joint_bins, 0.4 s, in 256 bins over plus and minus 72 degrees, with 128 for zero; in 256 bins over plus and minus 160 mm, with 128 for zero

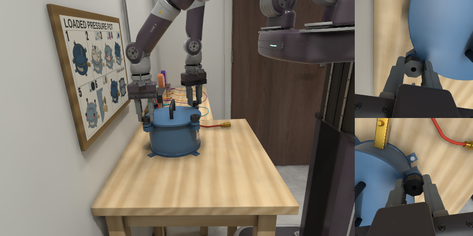R joints -11 40 37 95 1 8 72, 394 -126 976, 0 0 -100, -88 -47 0, 31. L joints -16 71 13 52 0 44 -74, 567 46 977, 0 -1 -100, -100 -1 0, 31. Torso joints 915. Base. Camera 396 799 1243, 8 -94 -34, -100 -6 -7

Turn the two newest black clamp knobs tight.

128 128 128 128 125 128 212 2 128 128 128 127 129 129 46 0 128 128 128 128
